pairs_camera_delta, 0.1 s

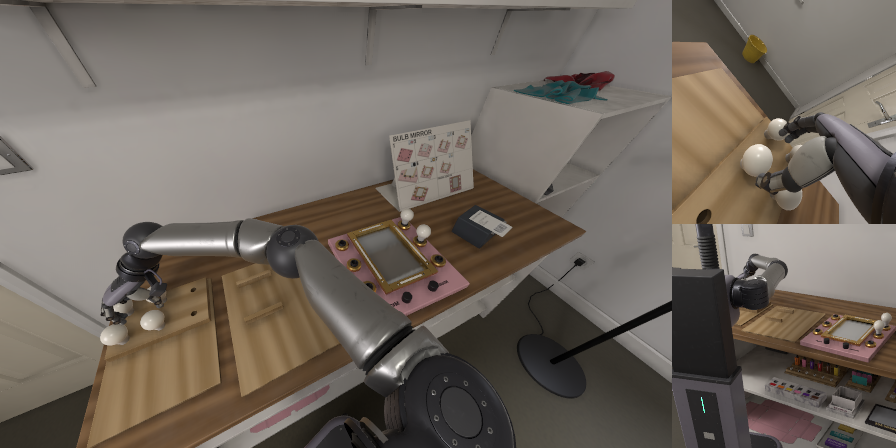R -443 197 508, -1 74 68, -89 31 -34, 57, tips 12 4 104, 20 74 105, 5 74 105, -9 34 55. Base. Head -40 43. Camera 600, 0 -73 -68

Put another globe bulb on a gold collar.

position x=+0 y=+2 z=+2 rotation rx=+0.1 ry=+0.0 rz=+0.2 grip=+1 thumb thumb_x=+0 thumb_y=+0 thumb_z=+0 index index_x=+1 index_y=+0 index_z=+0 middle middle_x=+0 middle_y=+1 middle_z=+0 ring ring_x=+0 ring_y=+1 ring_z=+0
